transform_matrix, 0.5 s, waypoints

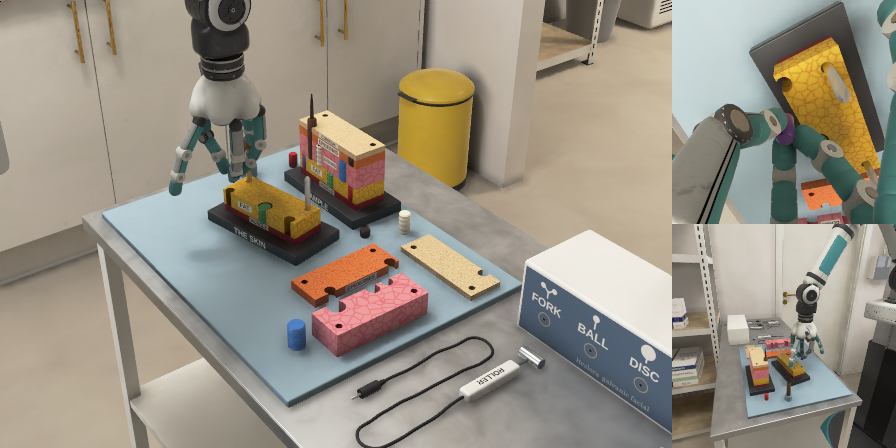R 486 -171 117, 0 -1 -100, 2 -100 1, 8, tips 0 -10 147, 89 -29 145, 8 11 146, -7 11 148, -90 -29 145. Base. Camera -431 -963 793, 70 46 -54, 55 -84 0
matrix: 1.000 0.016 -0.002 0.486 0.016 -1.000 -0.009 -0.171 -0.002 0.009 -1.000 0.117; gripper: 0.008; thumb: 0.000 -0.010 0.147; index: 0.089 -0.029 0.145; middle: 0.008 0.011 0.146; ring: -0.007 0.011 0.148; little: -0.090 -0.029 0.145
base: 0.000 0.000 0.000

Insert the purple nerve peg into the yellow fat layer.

matrix: 1.000 0.002 -0.001 0.497 0.002 -1.000 -0.009 -0.157 -0.001 0.009 -1.000 0.098; gripper: 0.000; thumb: 0.000 -0.001 0.142; middle: 0.003 0.005 0.142; ring: -0.001 0.002 0.142; little: -0.089 -0.029 0.145
